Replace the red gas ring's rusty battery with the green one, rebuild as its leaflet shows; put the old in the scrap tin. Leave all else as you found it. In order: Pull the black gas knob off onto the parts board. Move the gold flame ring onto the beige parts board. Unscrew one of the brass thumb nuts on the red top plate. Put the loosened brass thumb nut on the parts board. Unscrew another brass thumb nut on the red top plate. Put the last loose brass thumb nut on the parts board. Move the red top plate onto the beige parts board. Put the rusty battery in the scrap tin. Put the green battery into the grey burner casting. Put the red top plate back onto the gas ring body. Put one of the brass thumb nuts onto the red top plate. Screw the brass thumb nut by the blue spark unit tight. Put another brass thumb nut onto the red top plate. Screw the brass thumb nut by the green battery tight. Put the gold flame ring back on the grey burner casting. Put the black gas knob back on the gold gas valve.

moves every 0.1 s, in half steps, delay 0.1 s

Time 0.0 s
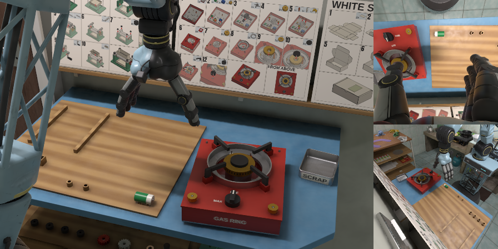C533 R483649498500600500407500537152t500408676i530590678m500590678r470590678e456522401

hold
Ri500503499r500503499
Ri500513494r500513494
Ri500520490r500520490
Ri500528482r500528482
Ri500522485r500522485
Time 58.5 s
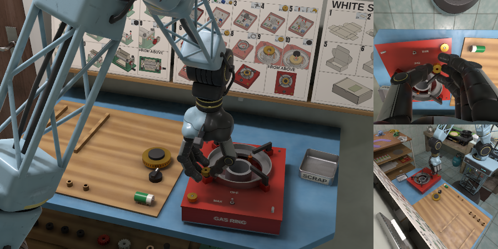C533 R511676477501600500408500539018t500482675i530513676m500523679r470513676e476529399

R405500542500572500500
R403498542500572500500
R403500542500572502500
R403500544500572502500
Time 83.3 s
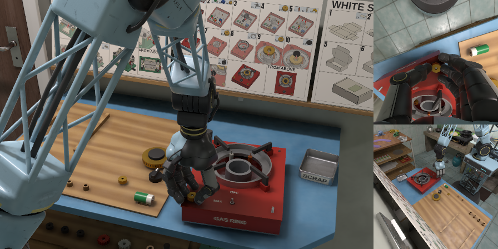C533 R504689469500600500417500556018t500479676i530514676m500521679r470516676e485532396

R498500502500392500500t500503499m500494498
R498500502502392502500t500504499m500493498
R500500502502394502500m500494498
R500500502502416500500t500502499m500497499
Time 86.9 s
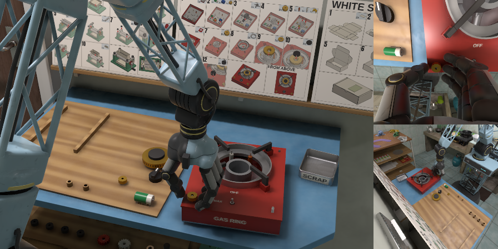C533 R504689469499600500593501464033t500471676i530527678m500527678r470527678e460528415

R500500502500604498500
R500502500498606500500
R500502498498606500500
R500500500498606498500
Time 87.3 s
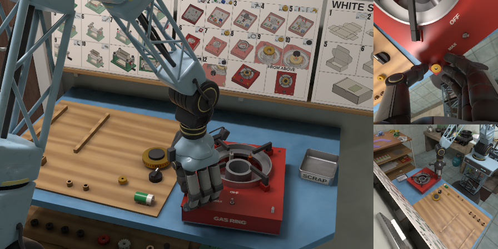C533 R504689469499600500544501410033t500471676i530527678m500527678r470527678e453529420

R500500500500606498500t500502500i500497500m500498500r500497500
R500500500500606498500t500505500i500495500m500495500r500495500e471506522
R502500500498600500500i500495500r500495500
R502500500498566500500t500505500i500495500m500496500r500495500
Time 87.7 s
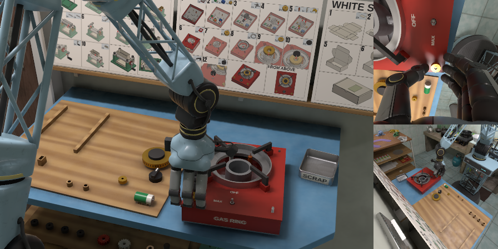C533 R504689469500600501471500404030t500472676i530525678m500526678r470525678e446530425

Rt500505500i500496500m500495500r500496500
Rt500502500i500499500m500499500r500499500
R500500500500492500500t500505498i500498499m500497499r500497499
R500500500500456500500t500509496i500496498m500496498r500496498
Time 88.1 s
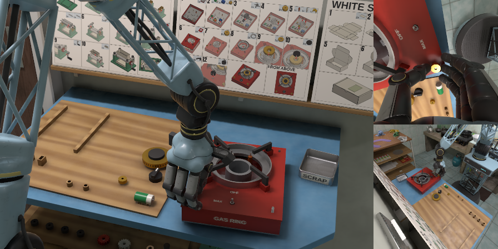C533 R504689469499600500445500417022t500476676i530520678m500522678r470520678e444531427

R500500500502418500500t500511496i500495498m500495498r500495498
R500500498502396500500i500495499m500494499r500496499
R498500498500392500500m500493498
R498498498500392502500r500498500
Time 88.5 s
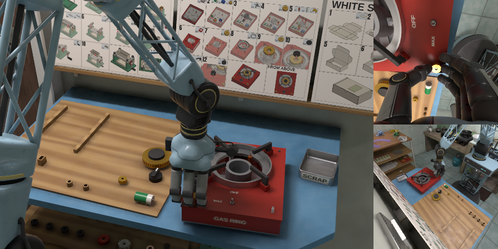C533 R504689469500600500488500401019t500479675i530516676m500522678r470515676e448530424

R498498498500392502500t500509497
R499498496502392502500i500499500m500492498
R498500498502394500500r500499500
R500500498502396502500
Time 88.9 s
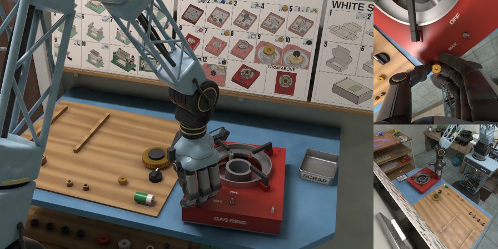C533 R504689469500600500560500420018t500480675i530514676m500522678r470514676e454529419

R500500498500396502500
R500498498500396502500t500508498e536498471
R500498498500398500500t500507498
R502500498502398502500t500506498m500492498
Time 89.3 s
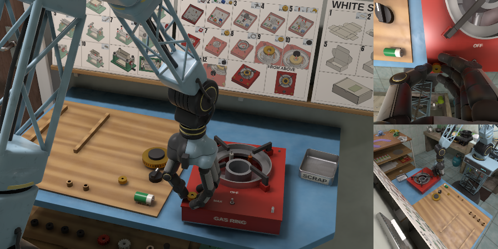C533 R504689469500600500598500481018t500480675i530513676m500522678r470513676e460528414

R500500498502398502500t500505498i500501500m500494498r500501500
R502500498502398502500t500504499i500502501m500494499r500502501
R502500500500398500500t500502500i500503501m500495499r500503501
R502500500500396500500
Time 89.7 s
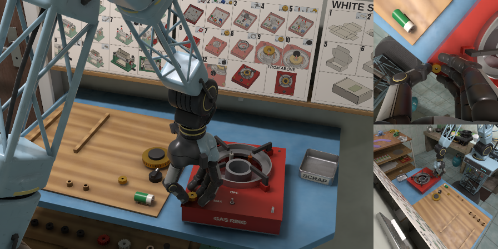C533 R504689469500600500586500550019t500480675i530514676m500522678r470514677e466528409

R500500500500396502500t500502500m500496499
R500500500500396502500t500502499
R500500500500394502500t500501500i500502501r500502501
R500500500502394500500m500497499e539508472
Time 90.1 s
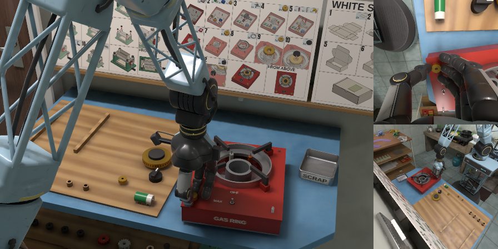C533 R504689469500600500530500595020t500479676i530516677m500522678r470516677e472529405

R502500500502394500500
R502500500502394502500t500501499
R500500502500392502500
R500500502500392500500
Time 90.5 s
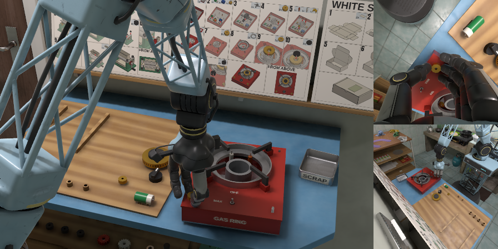C533 R504689469500600500457500590021t500478676i530517678m500522678r470517678e480530400

R500500502502392500500t500502499
R500500500502394500500t500505499i500499500m500496499r500499500
R500500500500394500500t500508498i500498499m500495499r500498499
R500498502500392500500i500497499r500497499
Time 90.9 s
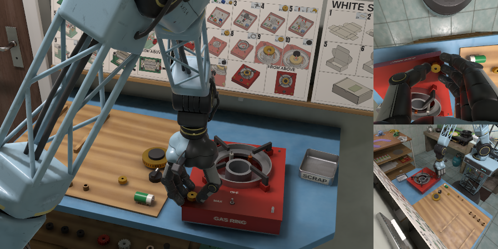C533 R504689469500600500407500536021t500477676i530518678m500521678r470517678e488533394

R500500502500392502500t500506498i500499499r500498499e554526466
R500500502502394502500t500504499m500496499r500500499
R498500502502424500500t500501499i500501500m500498499r500501500
R498498500502464500500t500499500m500499500
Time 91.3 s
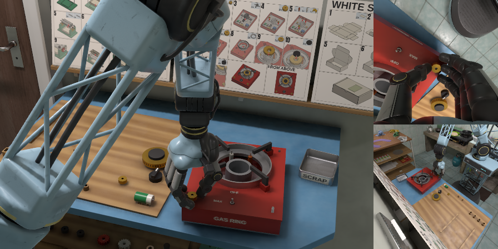C533 R504689469499600500408499462020t500479676i530516677m500522679r470515677e498538388

R498500500500492500500m500500499r500501501
Rt500499500i500502501m500501500r500502501
Rt500499500
Rt500498500i500503500m500502500r500503500
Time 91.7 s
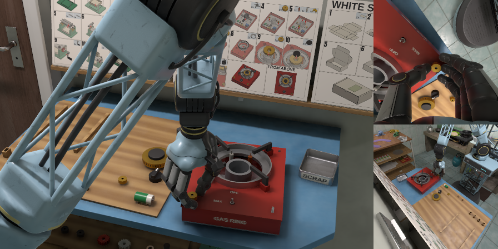C533 R504689469499600500415500447022t500477676i530516677m500523679r470516678e499539387

Rt500494500i500507500m500505500r500507500
R500500500500502500500t500493500i500509500m500505500r500509500
R500498500500530500500t500495499m500503499
R500498500500570500500
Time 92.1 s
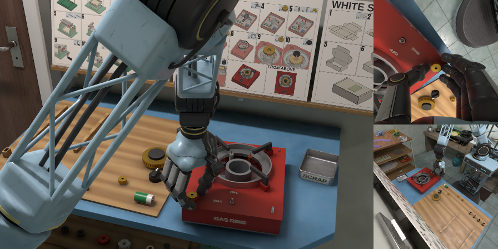C533 R504689469499600500415500448031t500473676i530523678m500527679r470522678e499539387

R498498500498596500500r500502500
R500500498498604500500
R500500498498604500500e460482528
R500498498500606500500t500501500
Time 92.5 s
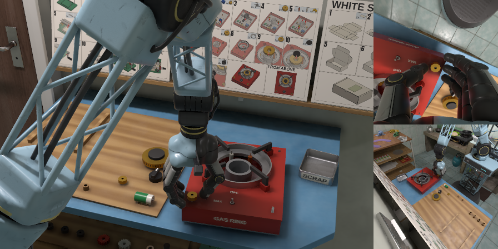C533 R504689469499600500400499504034t500470675i530527678m500527678r470527678e492535392

R500498500498606500500
R500498500498604498500
R498500500498604498500
R498500498500604500500
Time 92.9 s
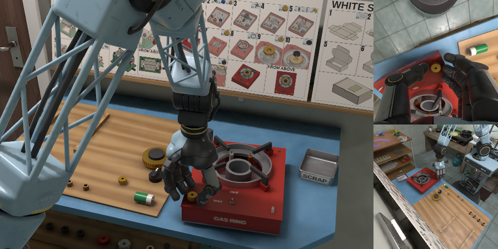C533 R504689469499600500429499571033t500471675i530527678m500527678r470527678e483531397

R500498500500604500500
R500500498498604500500e471494520
R498500500498604500500
R500500500498606500500
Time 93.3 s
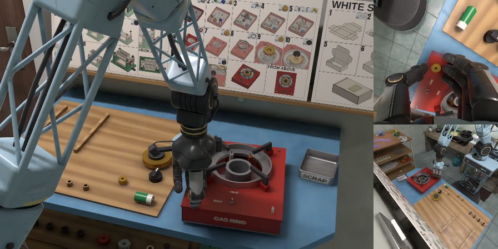C533 R504689469499600500495500600033t500471675i530527678m500527678r470527678e476529402

R500500500500606498500
R498500500500604498500
R498500500498604500500
R500500500498604500500
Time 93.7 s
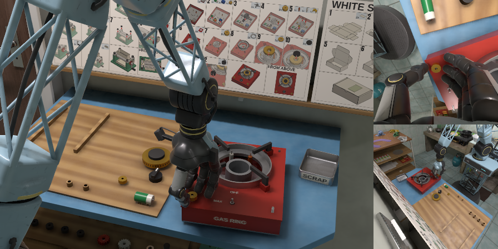C533 R504689469500600500564500577033t500471675i530527678m500527678r470527678e469528407

R500502500498604498500
R498500500500604498500
R500500500500604498500e476500519
R502500500500606500500
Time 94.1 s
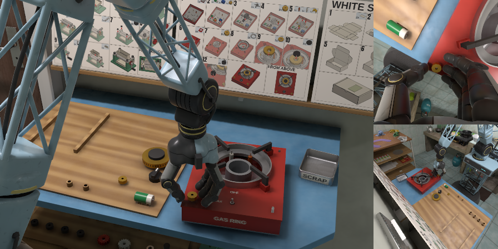C533 R504689469499600500599501513033t500471675i530527678m500527678r470527678e463528412

R502502500498606500500
R500502502498604500500
R498502502498604498500
R500500500500604498500
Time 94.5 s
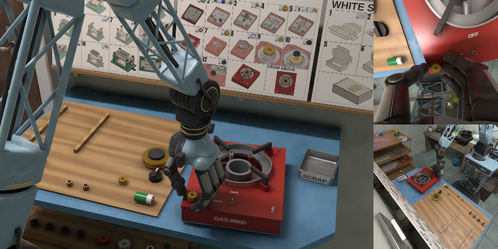C533 R504689469499600500576501435033t500471675i530527678m500527678r470527678e456529418

R500500500500604498500
R502500500498604498500
R500502500498604500500
R500500500498604498500t500501500i500498500m500498500r500498500e471506522
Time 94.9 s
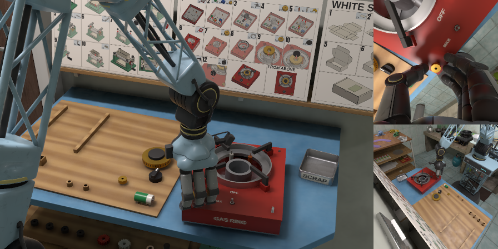C533 R504689469499600500521500402033t500471675i530527678m500527678r470527678e451529421

R500500498500606498500t500504500i500496500m500496500r500495500
R502500500500592498500i500496500
R500500500500556500500i500496500m500496500r500495500
Rt500504500i500496500m500496500r500495500
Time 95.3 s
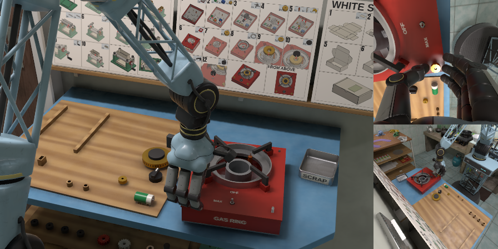C533 R504689469500600501452500412028t500474675i530524678m500525678r470523678e445531426

Ri500496500m500496500
R500500500500486500500t500504500m500496500r500498500
R500500500500448500500t500501500i500499500m500499500
R500500500500412500500t500505498i500499499m500498499r500498499
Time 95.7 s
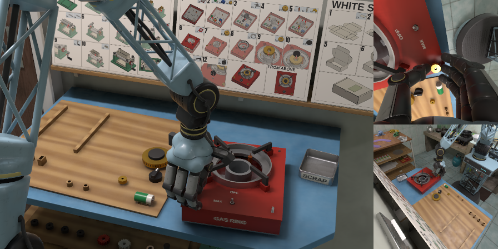C533 R504689469500600500446500416021t500477675i530520678m500521678r470519678e445531426

R500500500500394500500t500509496i500497498m500496498r500496498
R498500500500392500500m500495498
R498500498500392502500t500509497i500496499m500494498r500496499
R498498498502392502500m500493498
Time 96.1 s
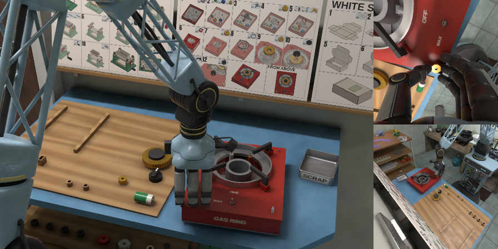C533 R504689469500600500511500401019t500479674i530517676m500522678r470516676e450530422

R500498498502394502500
R500498498502396502500
R500500498500398502500m500492498r500499500
R500498498500398500500
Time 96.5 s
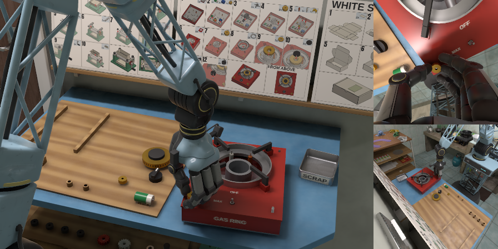C533 R504689469500600500576500435019t500479674i530514676m500522678r470514676e456529417

R500498498502398500500e532498471
R500498498502398502500i500499500r500499500
R502498498500398502500m500491497
R500498500500396502500
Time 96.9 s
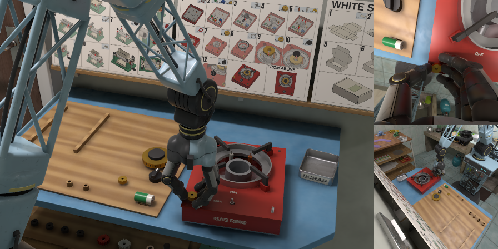C533 R504689469500600500599500510019t500480675i530514676m500522678r470513676e464528411

R500498500502396502500
R502500500502398502500
R500500500500398500500
R500498500500398500500
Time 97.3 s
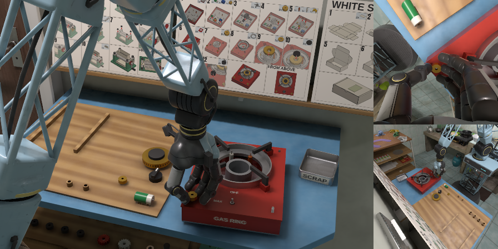C533 R504689468500600500574500568019t500480675i530514676m500522678r470512676e468529408

R500498500500396502500
R502498502500394502500e540506472
R500498502500392502500
R500498502502392500500
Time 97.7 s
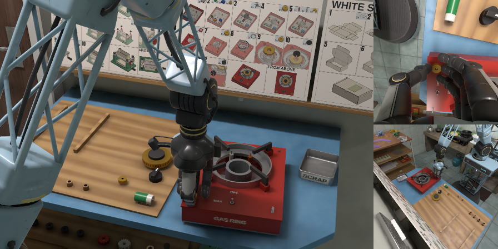C533 R504689468500600500509500600019t500480675i530513676m500522678r470512676e475529403

R500498502502394500500
R500498502502394500500
R500498502500392502500
R498498502500392502500t500508498
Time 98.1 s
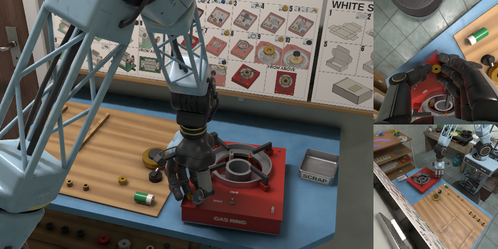C533 R504689469500600500438500579019t500479675i530513676m500521678r470512676e482531398

R500496502500392500500
R498496500502394500500m500491498e546518465
R498496500502394500500r500499500
R500496500500394502500i500499500m500490497
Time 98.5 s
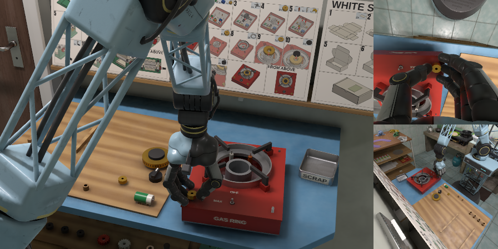C533 R504688469500600500401500514018t500480675i530513676m500522678r470512676e490534392

R498494502500392500500t500506498m500490497
R498496500500394500500t500505499i500501501m500492498r500501501
R500496500502396500500t500503499i500502501m500493498r500502501
R500498500502424502500t500502500
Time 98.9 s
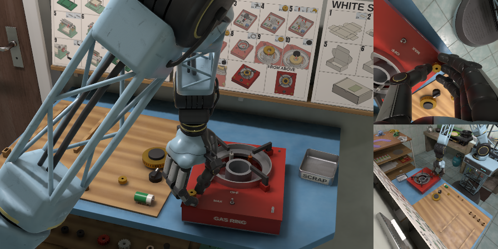C533 R504687469500600500419500442019t500480675i530513676m500522679r470512676e500539386

R500498500500462500500t500501500i500502501m500494498r500502501
Rt500501500i500502501r500502501
R498500500500500500500t500501500i500502501m500495499r500502501
Rm500496499
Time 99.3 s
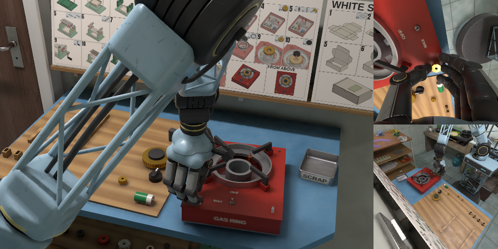C533 R504687469500600500444500417020t500479676i530515677m500522678r470514677e504541382

Rt500500499i500502500r500502500
R500494502t500502499i500501500m500495498r500501500
R498474502t500506498i500499499m500493498r500499499
R495454505500506500500t500510497i500496499m500492498r500496499
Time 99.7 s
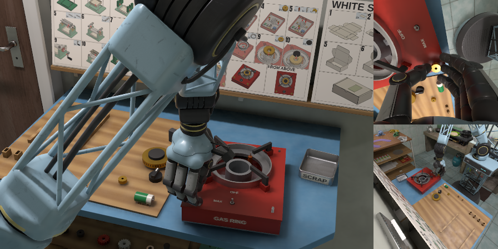C533 R504687469499600500443500418020t500478676i530517678m500521678r470516678e504541381

R478446519500530500500t500511496i500495499m500491497r500495498
R461454536500556500500i500496499m500490497
R448474550498574500500i500497499m500488496r500497499
R441490553498580500500e452482561
